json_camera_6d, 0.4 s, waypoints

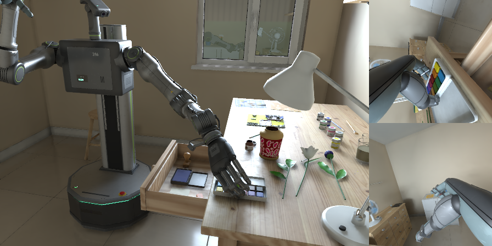R -573 -392 917, 63 69 -35, -39 -10 -91, 114, tips 18 -13 147, 25 124 148, 5 125 149, -15 125 145, -33 123 122. L 173 205 897, 66 74 11, 22 -33 92, 60, tips 18 -19 148, 24 -99 149, 5 -94 149, -15 -92 145, -33 -94 130. Camera 1266, 1 -94 -34
{"right": {"position": [-0.573, -0.392, 0.917], "rotation": [0.671, -0.712, -0.207, -0.392, -0.104, -0.914], "gripper": 0.114, "thumb": [0.018, -0.013, 0.147], "index": [0.025, 0.124, 0.148], "middle": [0.005, 0.125, 0.149], "ring": [-0.015, 0.125, 0.145], "little": [-0.033, 0.123, 0.122]}, "left": {"position": [0.173, 0.205, 0.897], "rotation": [-0.720, 0.582, 0.377, 0.218, -0.326, 0.920], "gripper": 0.060, "thumb": [0.018, -0.019, 0.148], "index": [0.024, -0.099, 0.149], "middle": [0.005, -0.094, 0.149], "ring": [-0.015, -0.092, 0.145], "little": [-0.033, -0.094, 0.130]}}

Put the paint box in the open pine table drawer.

{"right": {"position": [-0.573, -0.391, 0.917], "rotation": [0.670, -0.713, -0.207, -0.393, -0.104, -0.914], "gripper": 0.114, "thumb": [0.018, -0.013, 0.147], "index": [0.025, 0.124, 0.148], "middle": [0.005, 0.125, 0.149], "ring": [-0.015, 0.125, 0.145], "little": [-0.033, 0.123, 0.122]}, "left": {"position": [0.168, 0.180, 0.889], "rotation": [-0.720, 0.581, 0.379, 0.218, -0.329, 0.919], "gripper": 0.045, "thumb": [0.020, -0.044, 0.143], "index": [0.024, -0.081, 0.147], "middle": [0.005, -0.084, 0.147], "ring": [-0.015, -0.089, 0.145], "little": [-0.033, -0.092, 0.130]}}
